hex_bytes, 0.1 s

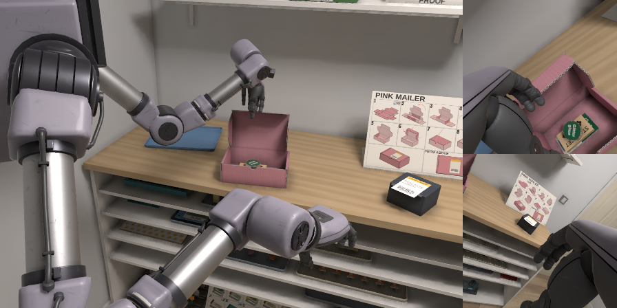R 170 497 609, 22 94 26, 62 -34 70, 52, tips 15 13 124, 24 80 126, 5 80 125, -14 81 121, -35 81 109. L 84 465 1268, -3 100 -8, -30 -9 -95, 64, tips 15 -9 125, 24 -87 126, 5 -89 126, -14 -87 122, -37 -89 109. Base. Camera 1593, 0 44 90, 100 -1 0

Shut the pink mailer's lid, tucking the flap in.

80080080080080080075B8008008008008008008008008008008008008008008008067697E57EF80A7E97357F490780B80C7A07FE8007DD8048037EF8007FA7B87FE800800800
